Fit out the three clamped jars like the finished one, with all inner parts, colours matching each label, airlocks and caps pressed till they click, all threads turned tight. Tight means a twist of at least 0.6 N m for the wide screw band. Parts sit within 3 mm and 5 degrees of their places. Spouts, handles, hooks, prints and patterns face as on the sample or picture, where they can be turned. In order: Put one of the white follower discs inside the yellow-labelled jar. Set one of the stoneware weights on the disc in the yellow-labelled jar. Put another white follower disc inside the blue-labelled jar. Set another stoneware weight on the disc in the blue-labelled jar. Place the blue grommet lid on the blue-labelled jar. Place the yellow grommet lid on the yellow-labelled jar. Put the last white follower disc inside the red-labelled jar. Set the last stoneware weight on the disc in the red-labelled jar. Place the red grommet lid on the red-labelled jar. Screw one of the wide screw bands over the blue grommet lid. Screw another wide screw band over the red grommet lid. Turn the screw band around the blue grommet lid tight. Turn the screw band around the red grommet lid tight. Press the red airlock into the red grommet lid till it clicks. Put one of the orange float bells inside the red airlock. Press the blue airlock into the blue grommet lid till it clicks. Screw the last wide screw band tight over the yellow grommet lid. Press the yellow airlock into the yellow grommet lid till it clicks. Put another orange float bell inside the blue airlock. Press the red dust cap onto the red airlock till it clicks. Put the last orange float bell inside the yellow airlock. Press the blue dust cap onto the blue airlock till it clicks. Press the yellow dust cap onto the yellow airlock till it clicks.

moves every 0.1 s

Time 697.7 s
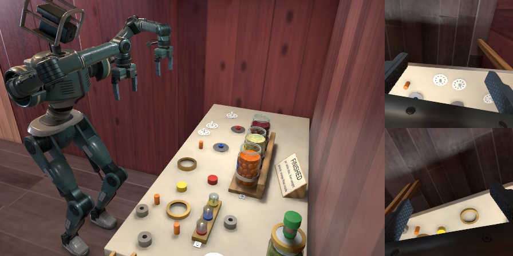C528 R430624557500600500548501588110e377582505 L467620635500600500547500588110e421570694

hold
R500497500 L500497500
R500490500e500491500 L500490500e500491500
R500482500e500482500 L500482500e500482500
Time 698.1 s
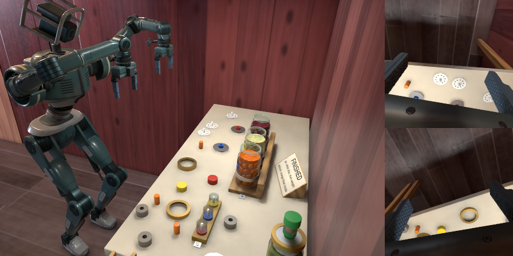C528 R430621557500600500548501588110e377580505 L467617635500600499547500588110e421569694

R500477500e500477500 L500477500e500477500
R500477500e500477500 L500477500e500477500
R500480500e500479499 L500481500e500479500
R500488500e500486499 L500488500e500485501
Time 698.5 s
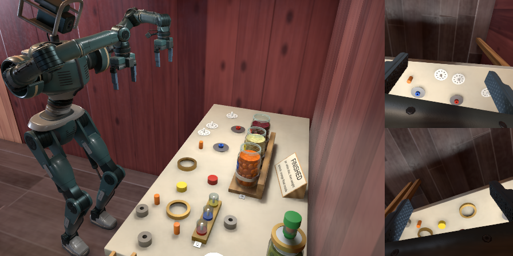C528 R430612557500600500547501588110e377570505 L467608635500600500547500588110e421559694

hold
L500500500
hold
hold
hold
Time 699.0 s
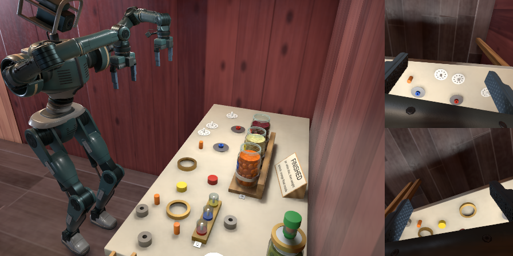C528 R430612557500600500548501588110e377569505 L467608635500600500547500588110e421558694

B504500501
B512501502
B521501503
B530501505
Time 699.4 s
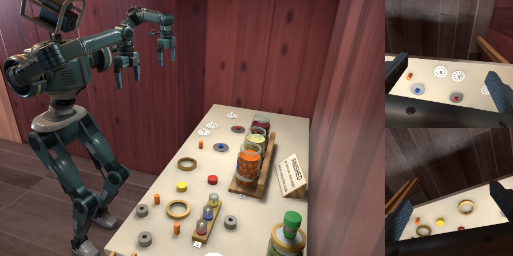C528 R436612555500600499547501588110e382569503 L472608634500600499547500589110e424558693

B539502507
B546502508
B553503509
B558503510
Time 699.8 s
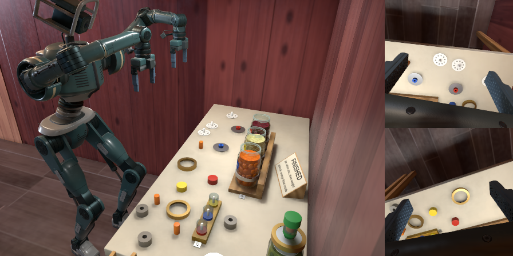C528 R456612549500600499545501589110e401569496 L490608628500600500544500590110e439558686

B563503511
B567503512
B570504512
B570504512
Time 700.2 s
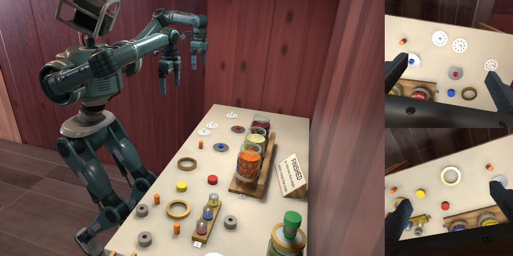C528 R484612540500600500542501591110e431569487 L516608621500600500541500591110e462558678

B570504512
B569504512
B567503511
B564503511
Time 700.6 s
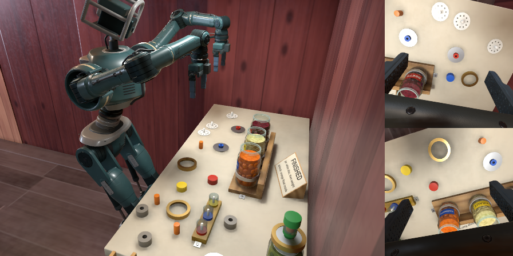C528 R513612533500600499538501592110e462569478 L542608615500600500538500593110e486558670

B559503510
B553503509
B547502508
B539502507
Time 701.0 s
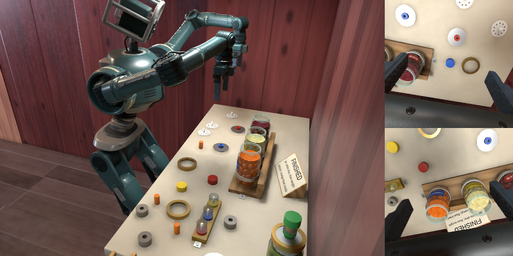C528 R535612529500600500536501593110e487569471 L561608611500600500535500594110e506558664

B531502506
B522501504
B513500502
hold
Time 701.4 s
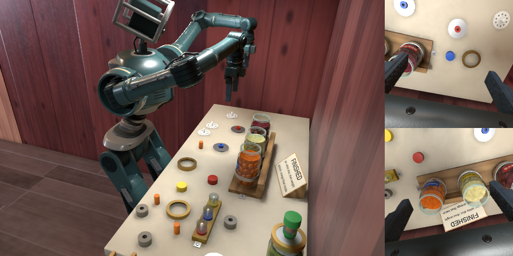C528 R543612527500600500535501594110e498569469 L569608609500600500534500594110e514558662

hold
hold
hold
hold
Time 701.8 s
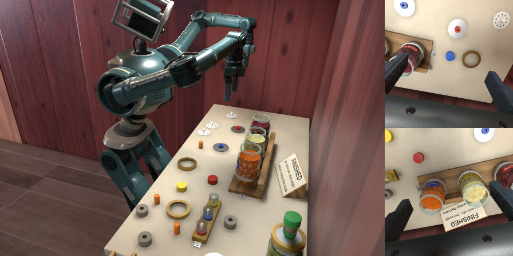C528 R543612527500600499535501594110e497569469 L568608610500600500535500594110e514558662

L502506507500500500460
L504513515500500500460
L506522524500500500460
L508528531500500500460
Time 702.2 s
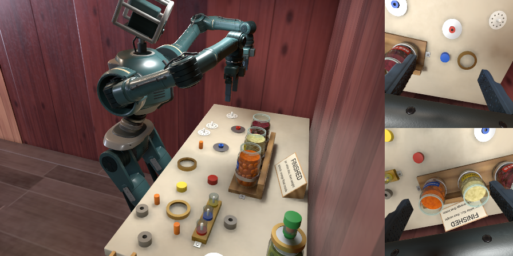C528 R543612527500600500535501594110e498569468 L570615617500600500534500594084e514562665

L508533536500500500460
L508537539500500500460
L508540540500500500460
L508540540
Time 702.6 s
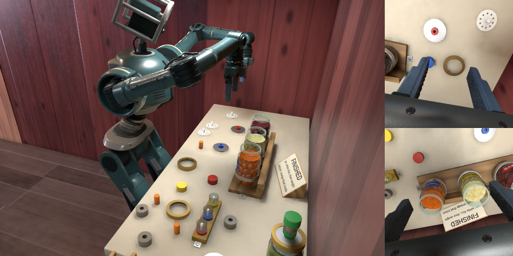C528 R543612527500600500535500594110e498569468 L573631634500600499534501594050e511576675

L507541539
L506542538
L505543536501501500500
L504544533e492575506
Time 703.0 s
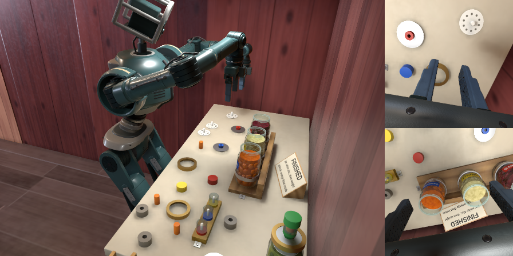C528 R543612527500600500535500594110e498569468 L576649650500600499535501594031e508596681

L501547531e491575500
L498549529e486554498
L494550526e482537499
L492550522e482529499
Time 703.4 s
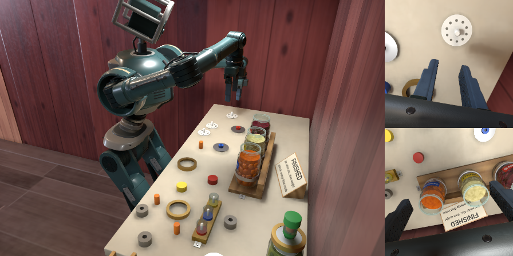C528 R543612527500600500535500594110e498569468 L574670661499600499535501594031e503621680

L489548516e482524499
L488542510501500499500
L489532504
L492521500
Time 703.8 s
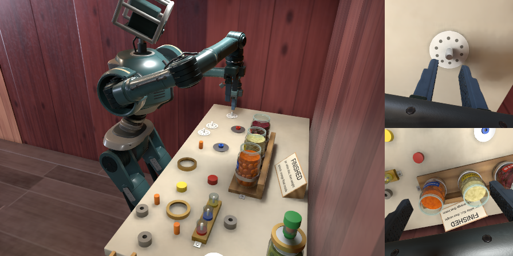C528 R543612527500600500535501594110e498569468 L569687665500600500535500594031e496630680

L495511499
hold
hold
hold
L500506501
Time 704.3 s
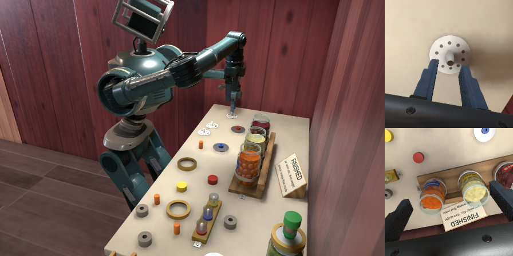C528 R543612527500600499535501594110e498569468 L568688665500600500535500594031e495631679

L500512502
L499514502
L500513501
L500511500
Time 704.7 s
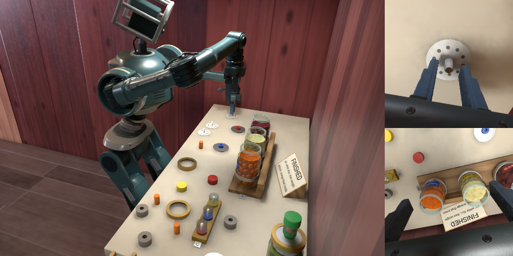C528 R543612527500600499535501594110e498569468 L568694665500600500534500594031e494633679

L500508500
hold
hold
hold
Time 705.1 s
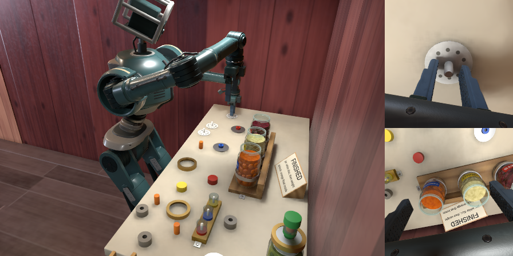C528 R543612527500600499535501594110e498569468 L568696665500600500534500594031e494634678

R495505494500501500460 L500500500500500500479
R490511486500502500460
R483518477500503500460
R478524471500503500465
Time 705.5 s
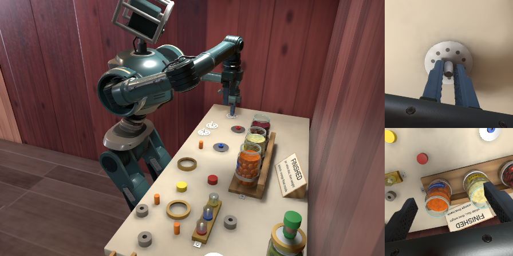C528 R539616522500600499537500593090e495571462 L568696665500600500534500594012e494634678

R474528466500503500500
R471530463500503500500 L500499500
R469531463500503500500e467515464 L500492500
R468531464500503501500 L500485498
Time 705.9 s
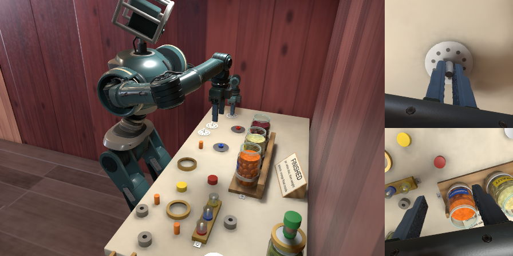C528 R527629506500600500541500591064e483578445 L568695665500600500534500594011e494633679

R467530465500503501500 L500480491
R466531466500503500500 L501478481
R466531466500502500500 L501476469
R465531467500502500500 L501475460
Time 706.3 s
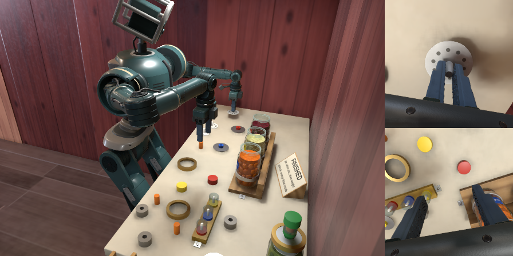C528 R513642491500600500545500589064e465587433 L569685658500600500535500594011e496631679

R464531468500503500500e451519483 L501474456
R463531469500503501500e447517486 L501474454
R463531470500503501500 L501474453499500501500
R462531470499503500500 L502474452e528499487
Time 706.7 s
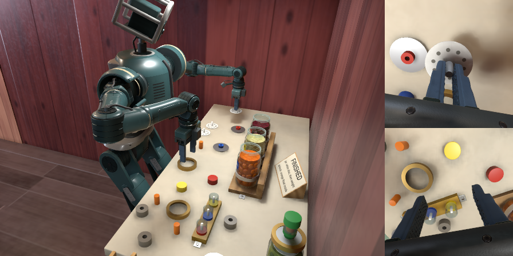C528 R497656478500600501549500587064e443595426 L569674638500600501535500594011e506628677

R461531471499503500500 L502474452e530496485
R460531473500503500500 L502474453e532495482
R460531474500503500500 L502474453e532498479
R460531474500503500500 L502474452e533498475
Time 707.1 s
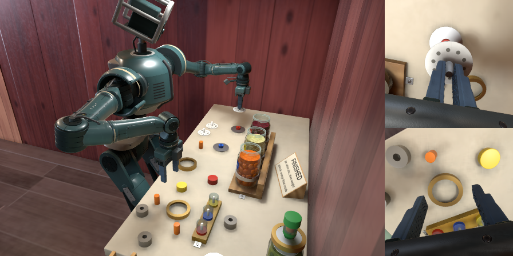C528 R481669465500600500552500585064e417602428 L571663618499600500535500594011e519627669

R459531475500503500500 L502474452e534495472
R459530476499503500500 L502474452e533491471
R462528479499503500500 L502475453e532487469
R468525483500502501500 L502476452e531481468
